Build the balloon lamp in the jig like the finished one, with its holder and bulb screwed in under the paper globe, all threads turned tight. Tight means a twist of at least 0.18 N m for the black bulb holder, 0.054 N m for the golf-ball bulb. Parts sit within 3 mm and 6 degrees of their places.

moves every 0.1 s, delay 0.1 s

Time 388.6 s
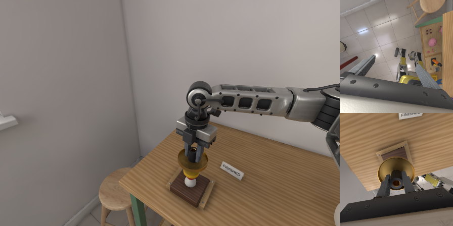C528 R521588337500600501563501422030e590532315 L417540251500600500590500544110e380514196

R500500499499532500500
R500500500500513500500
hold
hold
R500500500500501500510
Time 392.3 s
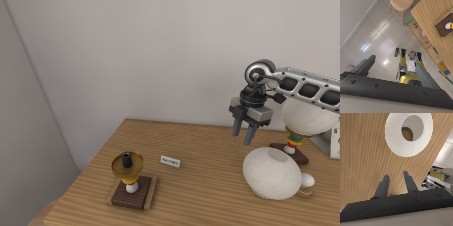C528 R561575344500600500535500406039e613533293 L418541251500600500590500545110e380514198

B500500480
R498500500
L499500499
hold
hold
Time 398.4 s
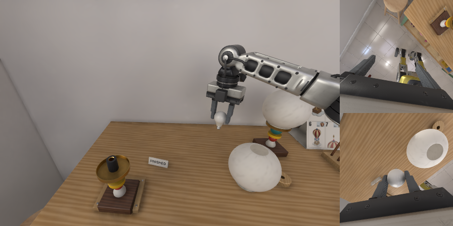C528 R542567362500600500580500440043e591528314 L417541251500600500590500545110e380515196

R446496486500490500500
R447496485500490501500
R447498484500490501500
R447499482500489500500
R447499481500489500500
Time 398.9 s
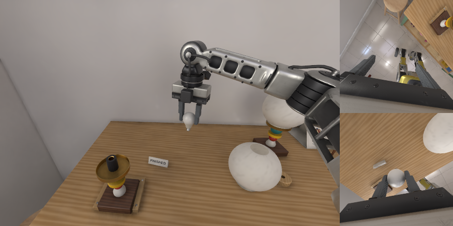C528 R513565354500600500590500457043e573525322 L417540251500600500590500545110e380514196

R448499480500490500500
R449500479500491501500
R449500477500490501500
R449500476500490500500e457495502
R449501475500490500500e456494499
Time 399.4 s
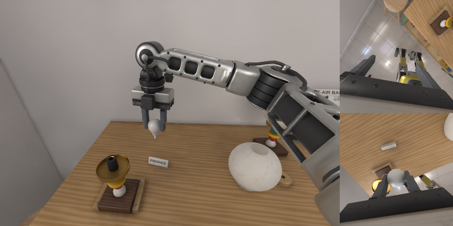C528 R485565343500600500597500475043e551524325 L417540251500600500590500545110e380514196

R450502474500490501500
R453503474500490501500
R461504478500492500500
R472504483500494500500
R485503491
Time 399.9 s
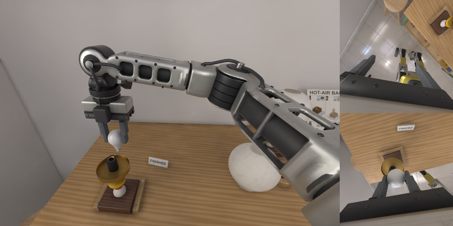C528 R461567330501600500600499491043e531523323 L417541251500600500590500545110e380514196

hold
hold
hold
hold
hold
hold
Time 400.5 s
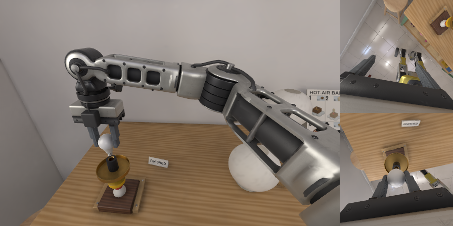C528 R458567328500600500600500493043e530523322 L417541251500600500590500545110e380514196

R500503500
R500507500
R501509500
R500509500
R500509499
R500508499
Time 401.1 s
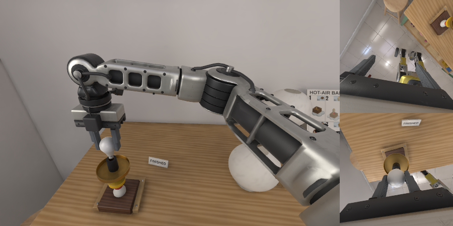C528 R459571328500600500600500493043e530526323 L417541251500600500590500545110e380515196

R500505500
hold
R500501501
hold
R500501501500503500500
R500501501500517500500
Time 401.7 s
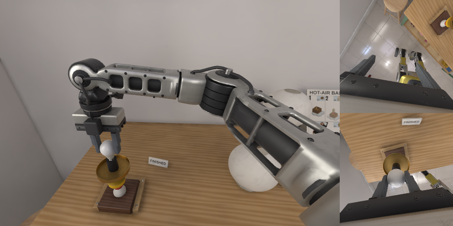C528 R459572328500600500600500492043e530526323 L417541251500600500590500545110e380515196

R500501501500533500500
R500501501500542500500
R500501501500543500500
R500501501500543500500
R500501501500543499500
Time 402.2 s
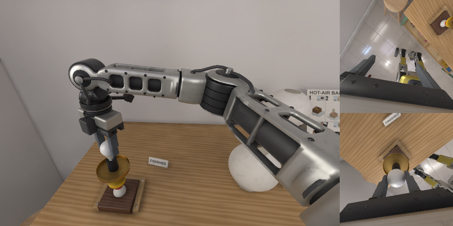C528 R458572328500600500575500434043e530526323 L417541251500600500590500545110e380515196

R501501501500543499500
R501501500500540500510
R501501500500526500500
hold
hold
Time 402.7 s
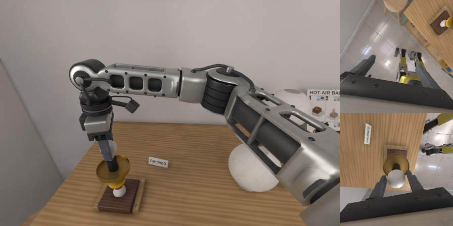C528 R459573328500600500522500402054e530525323 L417541251500600500590500545110e380514196

hold
hold
R500500500500478500500
R500500500500456500500
R500500500500447500500
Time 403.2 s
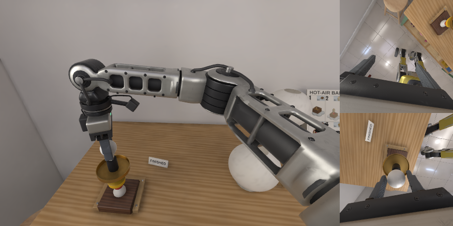C528 R459573328500600500551500414054e530525323 L417541251500600500590500545110e380514196

R499500500500446501500
R499500500500445501500
R500500500500446500500
R500500500500446500500
R500500500500446500500
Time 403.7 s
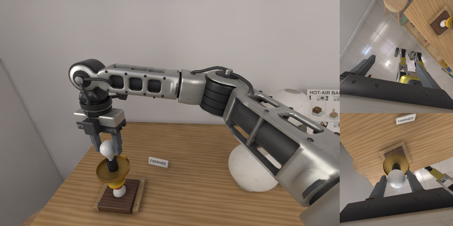C528 R458573328500600500600500497054e530527323 L417541251500600500590500545110e380514196

R500500500500446500500
R500500500500446500500
R500500500500446501500
R500500500500446501500
R500500500500446500500
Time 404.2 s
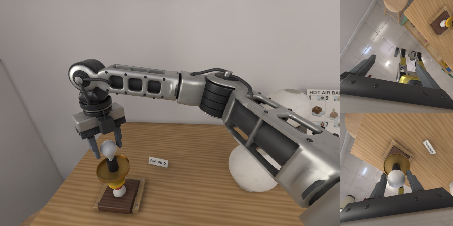C528 R458573328500600500556500583054e530528323 L417541251500600500590500545110e380515196

R500500500500446500500
R500500500500446501500
R500500500500446501500
R500500500500446500500
R500500500500446500500
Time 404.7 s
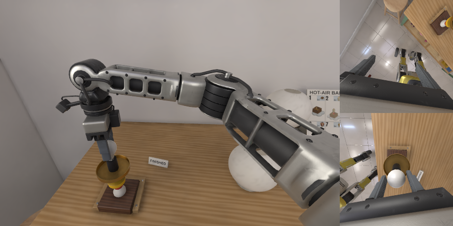C528 R458573328500600500461500592054e530528323 L417541251500600500590500545110e380515196

R500500500500446500500
R500500500500446500500
R500500500500446500500
R500500500500446501500
R500501500500446501500
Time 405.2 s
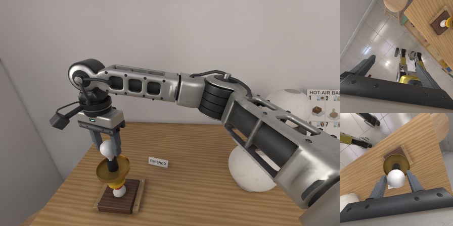C528 R458573328500600500401500517054e530529323 L417541251500600500590500545110e380515196

R500501500500446500500
R500500500500446500500
R500500500500446500500
R500500500500446500500
R500500500500450500500
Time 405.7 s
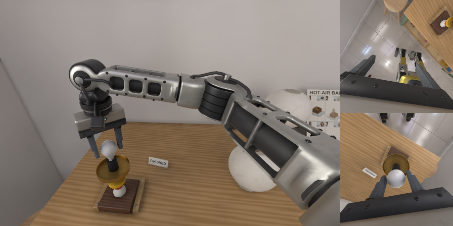C528 R458573328500600500433500426054e530529323 L417541251500600500590500545110e380515196

R500500500500469500500
R500500500500488500500
hold
R500500500500500500488
hold
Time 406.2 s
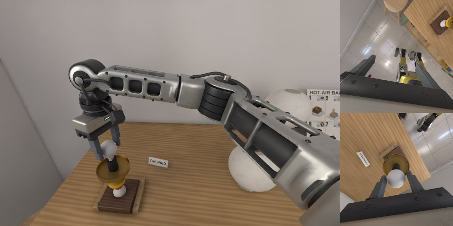C528 R458573328500600500457500410052e530529323 L417541251500600500590500545110e380515196

hold
hold
R500500500500504500500
R500500500500523500497
R500500500500543500500
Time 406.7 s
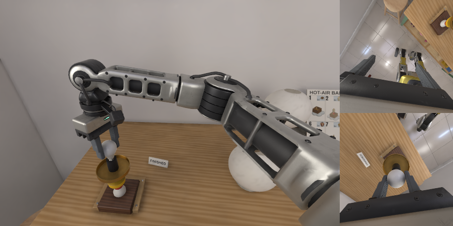C528 R458573328500600500444500417043e530529323 L417541251500600500590500545110e380515196

R500500500500552500500
R500500500500553500500
R500500500500554499500
R500500499500554499500
R500500499500554500500
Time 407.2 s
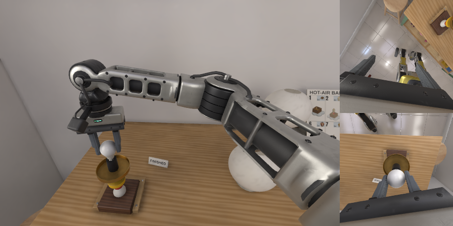C528 R458573328500600500400500500043e530529323 L417541251500600500590500545110e380515196

R500500500500554500500
R500500500500554500500
R500500499500554499500
R500500500500554499500
R499500500500554500500
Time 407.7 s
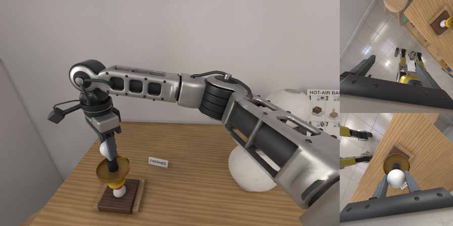C528 R459573328500600500446500584043e530529323 L417541251500600500590500545110e380515196

R499500500500554500500
R500500500500554500500
R500500500500554500500
R500500500500554500500e502496500
R499500500500554500500
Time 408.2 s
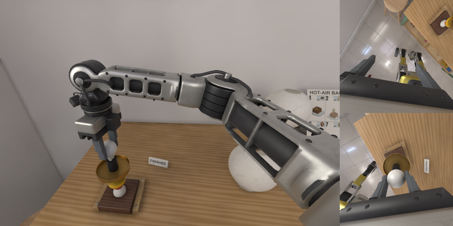C528 R459573328500600500542500591043e530528323 L417541251500600500590500545110e380515196

R499500500500554500500
R500500500500554500500
R500500500499554500500
R500500500499554500500
R499500500500554499500
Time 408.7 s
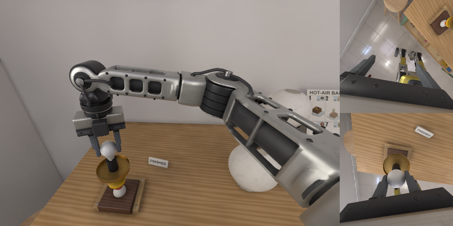C528 R459573328500600500599500514043e530527323 L417541251500600500590500545110e380515196

R500500500500554499500
R500500500500554500500
R500500500500554500500
R500500500500554499500
R500500500500554499500
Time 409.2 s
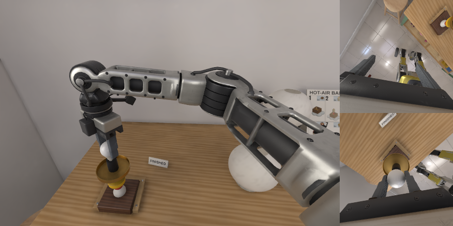C528 R458574328500600500565500424043e530526323 L417541251500600500590500545110e380515196

R500500500500550500510
R500500500500532500500
hold
hold
hold
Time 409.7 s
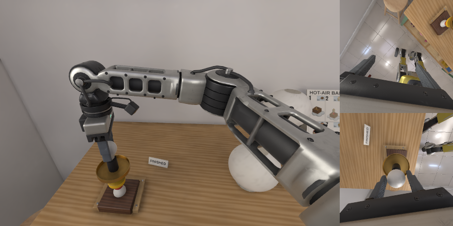C528 R458574328500600500522500403053e530526323 L417541251500600500590500545110e380515196

hold
R500500500500478500500
R500500500500456500500
R500500500500447500500
R500500500500446500500
R500500500500446500500
